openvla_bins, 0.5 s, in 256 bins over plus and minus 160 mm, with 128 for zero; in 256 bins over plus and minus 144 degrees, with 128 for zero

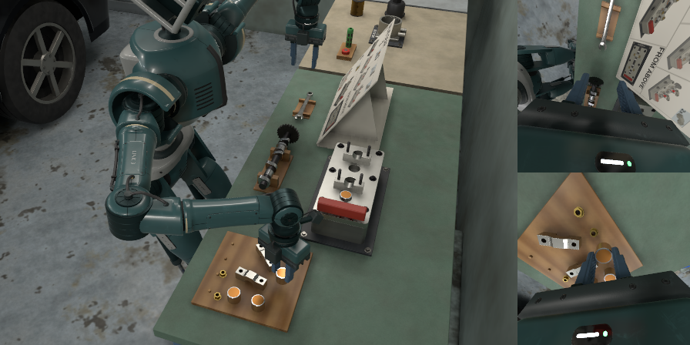R 54 225 1131, 0 75 67, 73 45 -51, 29. L 136 -332 1499, 0 75 66, 95 21 -24, 52. Base. Camera 1823, 0 -75 -66

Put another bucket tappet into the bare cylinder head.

173 39 139 128 123 124 43 128 128 128 128 128 128 119 128 128 128
